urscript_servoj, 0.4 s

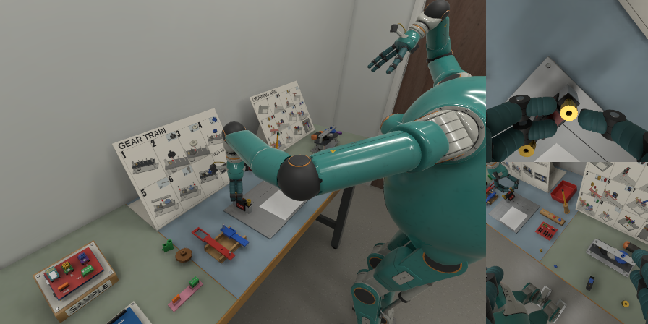R joints 66 91 13 136 -56 90 -48, 287 -199 406, 45 44 -78, 61 -79 -9, 126, tips 0 -75 146, 12 74 147, -12 74 147. L joints 60 72 -47 86 -98 88 -22, 502 401 50, -1 0 -100, 67 -74 0, 18, tips 0 19 130, 12 -17 130, -12 -16 130. Torso joints 466. Base. Camera 31 897 589, 57 -64 -51, -76 -65 -2
servoj([1.1475, 1.5954, 0.2244, 2.3795, -0.9812, 1.5704, -0.8362]) # right
rq_move(0) # right
set_thumb([0.000, -0.075, 0.146]) # right
set_index([0.012, 0.074, 0.147]) # right
set_middle([-0.012, 0.074, 0.147]) # right
servoj([1.0550, 1.2494, -0.8143, 1.5002, -1.7102, 1.5421, -0.3855]) # left
rq_move(218) # left
set_thumb([0.000, 0.019, 0.130]) # left
set_index([0.012, -0.017, 0.130]) # left
set_middle([-0.012, -0.016, 0.130]) # left
set_torso([0.466])
set_base([0.000, 0.000, 0.0000])

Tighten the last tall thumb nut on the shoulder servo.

servoj([1.0481, 1.2198, -0.7813, 1.4769, -1.7365, 1.5684, 0.5443]) # left
rq_move(219) # left
set_thumb([0.000, 0.019, 0.129]) # left
set_middle([-0.012, -0.017, 0.130]) # left
